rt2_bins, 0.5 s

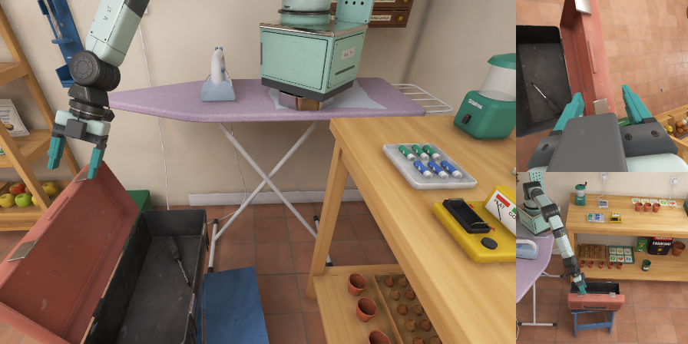R 696 -160 873, 54 6 -84, 66 -65 37, 70. Camera 776 490 1224, -60 -55 -59, -68 74 0

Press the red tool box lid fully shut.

0 159 131 74 128 128 128 65
